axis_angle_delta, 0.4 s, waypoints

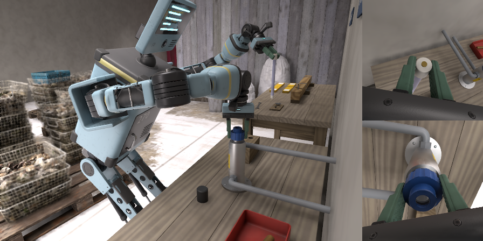R 525 -64 217, 1 -1 -100, -98 -19 0, 50. L 629 331 477, 61 -54 -58, -67 -75 -1, 21. Base. Camera 659 -931 566, -37 88 -31, 93 37 -5

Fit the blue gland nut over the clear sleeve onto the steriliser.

right position: 0.0 0.1 -0.2; rotation: 0.79 -0.60 0.13 0.6; gripper: 6.5
left position: 0.0 0.0 0.0; gripper: 1.6
base: 0.0 0.0 0.0
